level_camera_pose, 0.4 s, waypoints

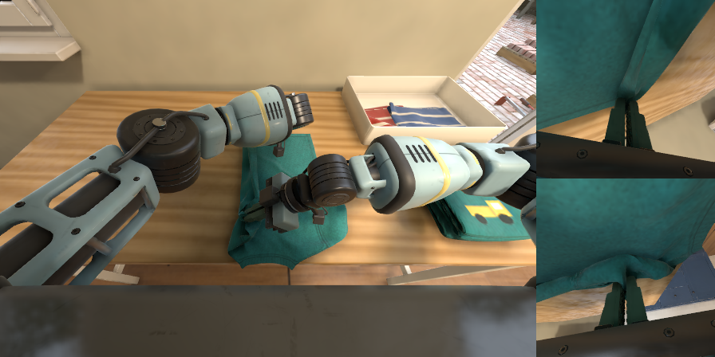R -42 399 173, -71 70 0, 0 0 -100, 5. L -51 412 472, -59 69 42, -79 -59 -14, 4. Base. Head 0 55. Camera 1238, 0 82 57, 100 0 0
R490600293429570500500500400005 L487603368441569542421441486004 B500500500 E500500

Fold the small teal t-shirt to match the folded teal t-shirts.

R493600293429570500500500400027 L489602368442570542420442486019 E500496
